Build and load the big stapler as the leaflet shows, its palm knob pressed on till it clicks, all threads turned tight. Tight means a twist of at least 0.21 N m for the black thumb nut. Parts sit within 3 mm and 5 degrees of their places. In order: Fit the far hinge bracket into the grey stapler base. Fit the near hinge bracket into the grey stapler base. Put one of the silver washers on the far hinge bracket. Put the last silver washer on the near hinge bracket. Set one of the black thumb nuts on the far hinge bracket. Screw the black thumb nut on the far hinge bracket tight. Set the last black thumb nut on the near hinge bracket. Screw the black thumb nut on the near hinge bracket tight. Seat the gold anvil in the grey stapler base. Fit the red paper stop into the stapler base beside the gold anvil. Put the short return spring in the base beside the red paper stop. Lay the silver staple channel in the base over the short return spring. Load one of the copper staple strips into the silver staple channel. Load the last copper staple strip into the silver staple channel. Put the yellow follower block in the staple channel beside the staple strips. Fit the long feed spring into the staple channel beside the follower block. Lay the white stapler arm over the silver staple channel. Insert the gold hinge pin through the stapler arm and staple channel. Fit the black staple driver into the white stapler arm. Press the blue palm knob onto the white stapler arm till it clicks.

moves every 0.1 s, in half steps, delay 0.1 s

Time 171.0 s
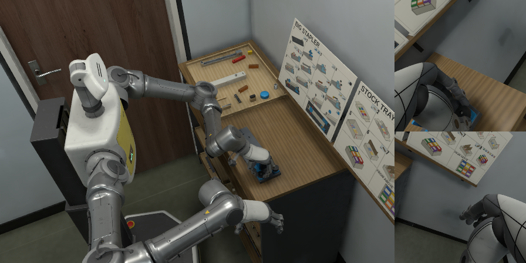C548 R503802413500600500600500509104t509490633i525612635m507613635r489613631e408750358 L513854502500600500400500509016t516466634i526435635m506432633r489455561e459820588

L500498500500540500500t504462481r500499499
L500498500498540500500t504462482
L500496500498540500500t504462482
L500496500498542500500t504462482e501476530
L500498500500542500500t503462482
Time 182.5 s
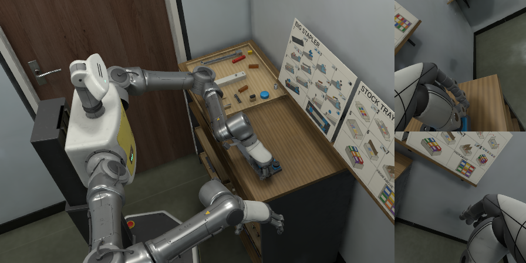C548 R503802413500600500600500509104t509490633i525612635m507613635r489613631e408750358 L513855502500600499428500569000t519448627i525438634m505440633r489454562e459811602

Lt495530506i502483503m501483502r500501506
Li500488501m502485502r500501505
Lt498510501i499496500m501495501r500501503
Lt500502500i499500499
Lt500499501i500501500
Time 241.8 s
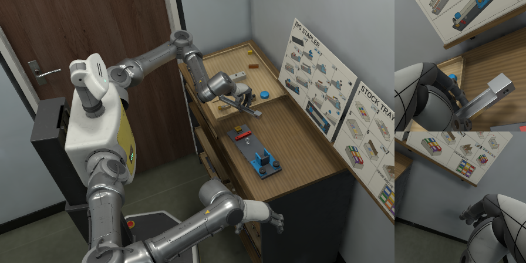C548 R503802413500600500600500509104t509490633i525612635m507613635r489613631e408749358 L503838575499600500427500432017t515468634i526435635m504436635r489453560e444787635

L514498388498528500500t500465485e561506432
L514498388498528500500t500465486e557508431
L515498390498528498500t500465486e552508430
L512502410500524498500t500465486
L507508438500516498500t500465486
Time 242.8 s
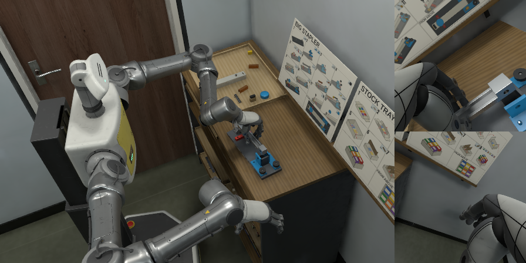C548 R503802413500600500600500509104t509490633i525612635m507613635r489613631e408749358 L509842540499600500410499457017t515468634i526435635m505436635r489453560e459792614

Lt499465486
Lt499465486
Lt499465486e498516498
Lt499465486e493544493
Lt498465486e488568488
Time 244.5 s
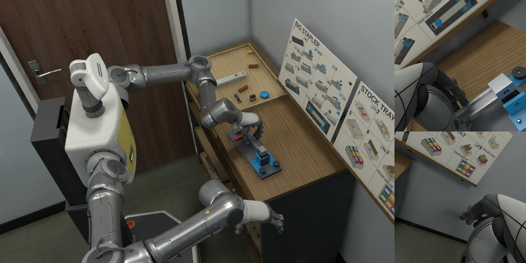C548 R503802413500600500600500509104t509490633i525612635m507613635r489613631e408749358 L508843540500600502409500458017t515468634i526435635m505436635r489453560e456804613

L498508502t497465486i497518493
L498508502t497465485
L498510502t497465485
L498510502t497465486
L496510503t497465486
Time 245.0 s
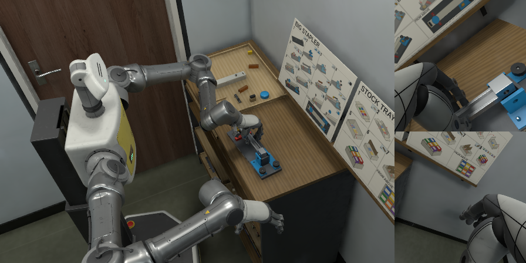C548 R503802413500600500600500509104t509490633i525612635m507613635r489613631e408749358 L509846540500600502409501458017t515468634i526435635m505436635r489453560e456805613

L496510501t497465486
L496510501t496465486
L498508502t496465486
L498506502t496465486
L500504498t496465486
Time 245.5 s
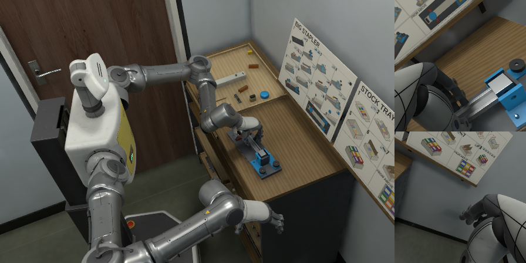C548 R503802413500600500600500509104t509490633i525612635m507613635r489613631e408749358 L508849540500600502409501458017t515469634i526435635m505436635r489453560e455806613

L499502496t496465486
Lt496465486
Lt496465486
Lt496465486
Lt496465486
Lt497473490i497513495m500514493
Lt498491498i499505499m501505498
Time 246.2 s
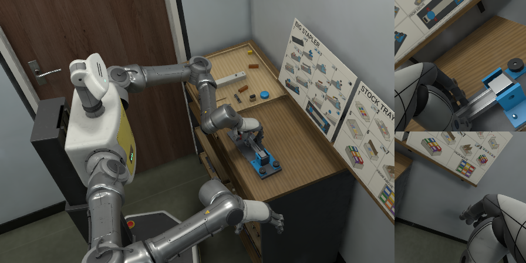C548 R503802413500600500600500509104t509490633i525612635m507613635r489613631e408749358 L509850540500600502409501458017t515469634i525435635m505436635r489453560e456807612

Lt500501500i501500500m500499500
Li501499500
Lm499499500
Lt500500499i500499500m500499500
Lt500502500i500497500m500497500
Lt499505500i500493500m500492500r500501503
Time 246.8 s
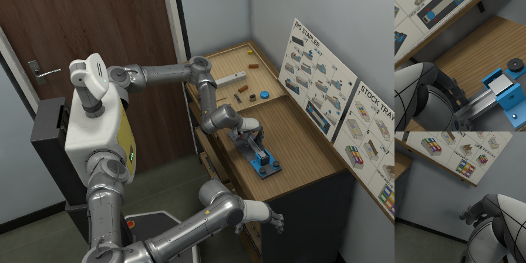C548 R503802413500600500600500509104t509490633i525612635m507613635r489613631e408749358 L509850540500600502409501458023t515472634i526433635m505433636r489453560e456807612

Lt499504500i500493500m501493500r500503507
Lt500501500r500503507
Lr500502506
Lt500498500r500501504
Lr500500503
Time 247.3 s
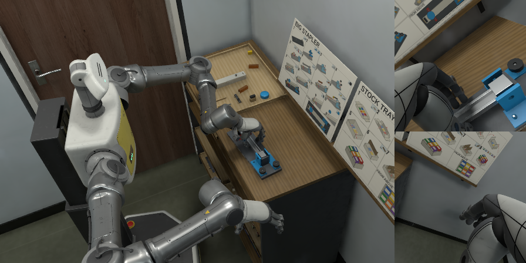C548 R503802413500600500600500509104t509490633i525612635m507613635r489613631e408749358 L509850540500600502409501458032t514474634i526426635m506426636r489457569e456807612

Lm501500500
L498494502
L498474502
L497454509500502500500
L497446537500514500500
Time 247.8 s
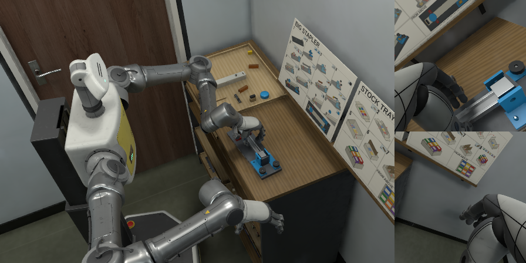C548 R503802413500600500600500509104t509490633i525612635m507613635r489613631e408749358 L509845540500600502409501459031t515473634i526426635m507426636r489456571e456805613

L496452568500526500500e464452580
L494466592498534500500e439452602
L494480601498536500500e422456608
L494492605498538500500
L494496603500538500500
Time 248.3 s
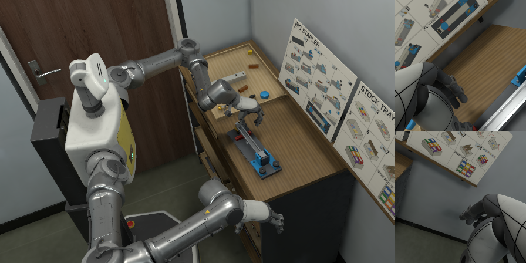C548 R503802413500600500600500509104t509490633i525612635m507613635r489613631e408749358 L508838564500600502401500490031t515473634i526426635m507426636r489456571e440793636

L494498603500538500500
L494498603498538500500
L494500603498538500500
L494498603498538498500
L494498603498538500500e426438538
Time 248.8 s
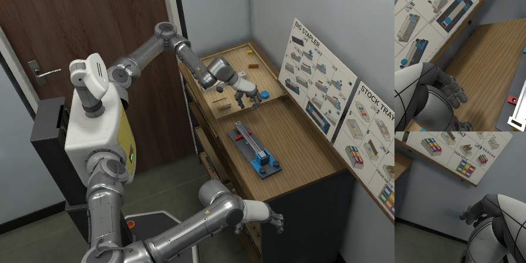C548 R503802413500600500600500509104t509490633i525612635m507613635r489613631e408749358 L507838587500600501402500520031t515473634i526426635m507426636r489456571e417782654

L496498602498538500500
L496498602500538500500
L496498602500538500500
L494500603500538500500
L494500601500540500500
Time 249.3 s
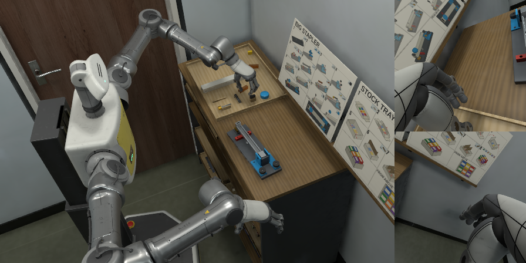C548 R503802413500600500600500509104t509490633i525612635m507613635r489613631e408750358 L506838614500600500414500552031t515473634i526426635m507426636r489456571e405769658

L493504599500540500500
L495510596500540500500
L494526589500538502500
L495540576500536502500
L495548552500526502500
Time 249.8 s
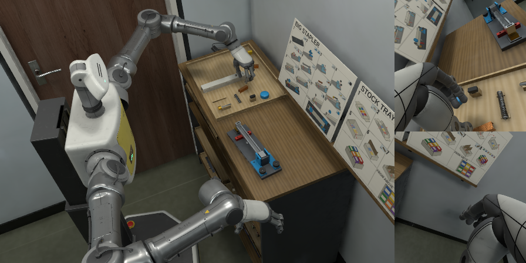C548 R503802413500600500600500509104t509490633i525612635m507613635r489613631e408750358 L506843637501600500436501577031t515473634i526426635m507426636r489456571e407773658

L497544527502516500500
L497526509502508500500
hold
hold
hold
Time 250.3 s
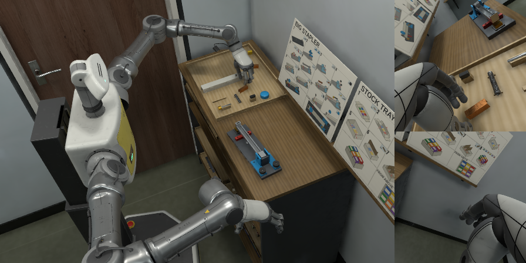C548 R503802413500600500600500509104t509490633i525612635m507613635r489613631e408750358 L505849641500600500442500582031t515473634i526426635m507426636r489456571e409778657

hold
hold
L500498498
L499498496
hold
hold
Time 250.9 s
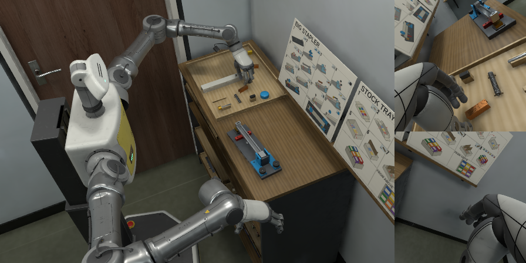C548 R503802413500600500600500509104t509490633i525612635m507613635r489613631e408750358 L506849640500600500442500582031t515473634i526426635m507426636r489456571e410778657

hold
L494504489t501496500i500503500m500503500
L492512479t501492498i499504499m500505498
L489524475t500499500i500501500m500502500e500502500
L492530479t500497500i500502500m500502500
L496528487t501488497i499506499m499506498r500500498
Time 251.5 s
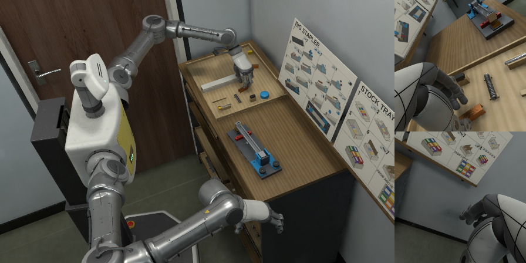C548 R503802413500600500600500509104t509490633i525612635m507613635r489613631e408750358 L504854636500600500442500582024t515469634i526428635m507429635r489456571e409778657

L497524494t500499500i500501500m500501500r500500501
L498514500t499505501m500497501r500500501
Li501497501
hold
Lt500501500
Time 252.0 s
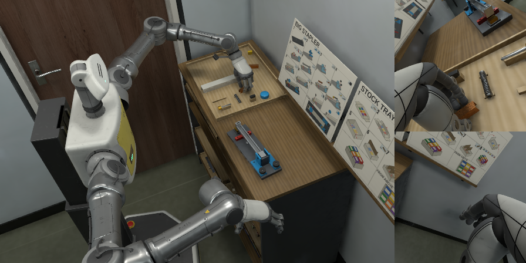C548 R503802413500600500600500509104t509490633i525612635m507613635r489613631e408750358 L504857636500600500442500582025t515470634i526429636m507429635r489456571e409780657

Lt500498500i500502500m500502500
Lt501495500i500506500m500505500
Lm500505500
Lt501496500i500506500m500506500
Lt501496500i500506500m500506500
Li500506500m500506500
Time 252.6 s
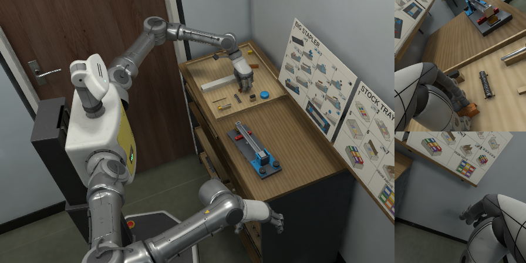C548 R503802413500600500600500509104t509490633i525612635m507613635r489613631e408750358 L504857636500600500442500582011t516464634i526437636m507436636r489456571e409780657

Lt500501500m500503500
Lt500496499i499502499m500502499r500500499
Lt501490497i499503498m500503498r500500497
Lt502486496i499504498m500504497
Lt501488496i499505498r500500497
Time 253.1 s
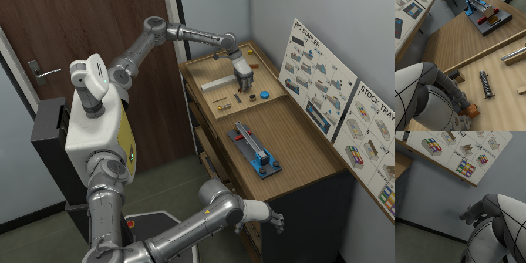C548 R503802413500600500600500509104t509490633i525612635m507613635r489613631e408750358 L504857636500600500442500582009t516463634i526439636m507438635r489456569e409780657

Lt501488497i498506498m499506498r500500497
Lt501489497m499506498r500500497
Lt501489497r500500497
hold
L498494498t501489497i499507498r500499497
